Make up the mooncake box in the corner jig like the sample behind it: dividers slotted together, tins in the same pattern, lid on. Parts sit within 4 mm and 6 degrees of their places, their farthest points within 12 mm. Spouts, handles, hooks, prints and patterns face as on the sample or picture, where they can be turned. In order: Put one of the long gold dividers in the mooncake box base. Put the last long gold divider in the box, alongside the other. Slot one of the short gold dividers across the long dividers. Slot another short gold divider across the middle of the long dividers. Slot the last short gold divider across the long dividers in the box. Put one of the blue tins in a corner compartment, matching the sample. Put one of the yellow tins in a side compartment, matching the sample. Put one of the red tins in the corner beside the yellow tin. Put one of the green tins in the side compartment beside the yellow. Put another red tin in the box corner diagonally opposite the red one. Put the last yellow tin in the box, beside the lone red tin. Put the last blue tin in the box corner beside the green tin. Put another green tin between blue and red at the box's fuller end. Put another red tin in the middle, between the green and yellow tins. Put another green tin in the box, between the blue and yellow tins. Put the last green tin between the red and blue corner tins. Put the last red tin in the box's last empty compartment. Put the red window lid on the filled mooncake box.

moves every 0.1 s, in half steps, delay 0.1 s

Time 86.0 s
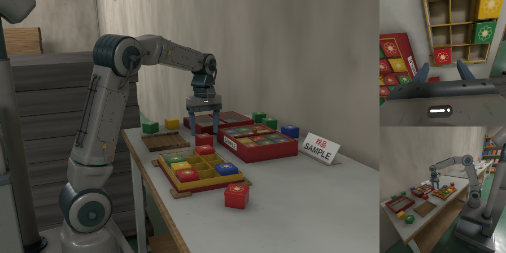C515 R507584536500600500405500468070e452511468

hold
R500500500
R500492500e503492497
R500480500e503480497
R500464500e501466499
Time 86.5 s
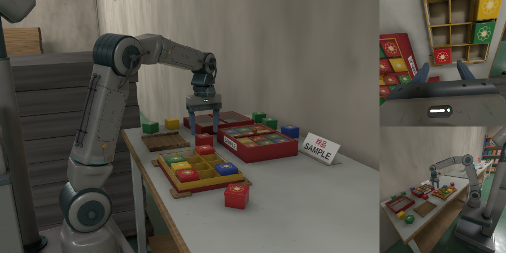C515 R507583536500600500405500468070e453510468

R500452500e499458501
R500444500e499454501
R500448500e500454500
R499454501e500456500
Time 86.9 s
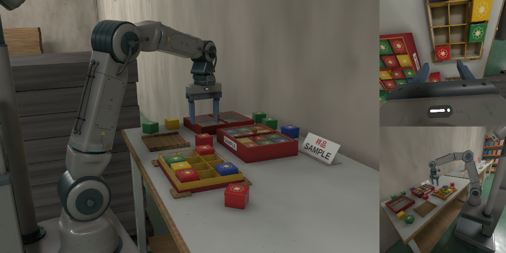C515 R507572536500600500405500468070e452501468

R500458500e500456500
R500458500e500456500
R500456500e500456500
R500458500e500456500
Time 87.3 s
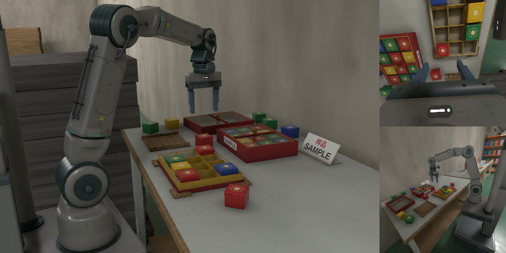C515 R507563536500600500405500468070e452492468

R500456500e500456500
R500456500e500456500
R500458500e500456500
R500466500e503456500
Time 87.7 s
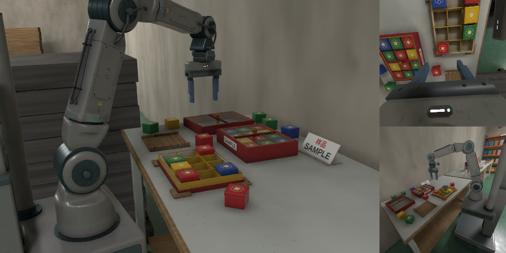C515 R507554536500600500405500468070e452483468

R500480500e503466500
hold
hold
hold
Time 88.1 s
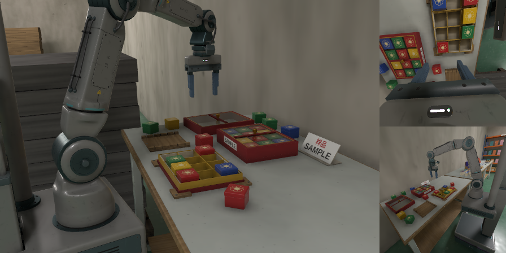C515 R507552536500600500405500468070e453479468

hold
hold
B499500502
B494500509
B487500520
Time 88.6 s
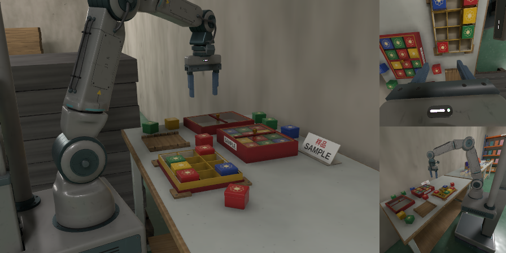C515 R506552537500600500406500467070e452479468

B479499534
B471499546
R497498500 B465498555
B459498562
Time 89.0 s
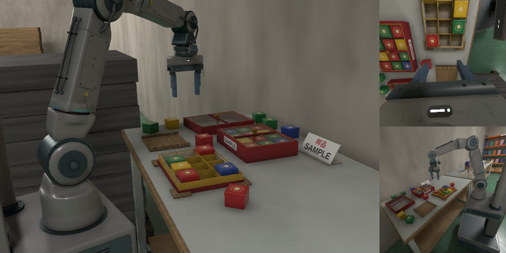C515 R485552541499600500410500456070e440479466

R497498500 B455497570
B450497575
B447496581
B446496583
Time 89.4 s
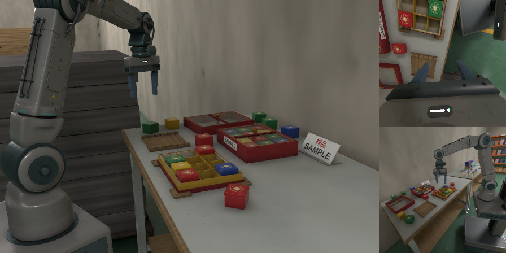C515 R446552542500600500421500439070e418479460

B445495585
R500500500 B446495583
B447496581
B450496575
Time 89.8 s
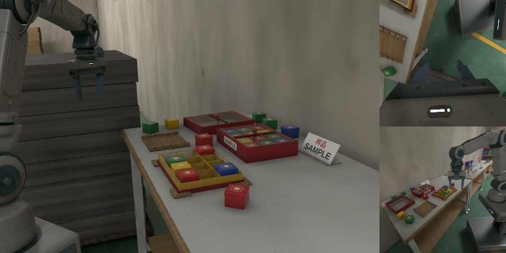C515 R403552534500600500438500421070e395479447

B453496570
B457497564
B463498554
R504500502 B470498544
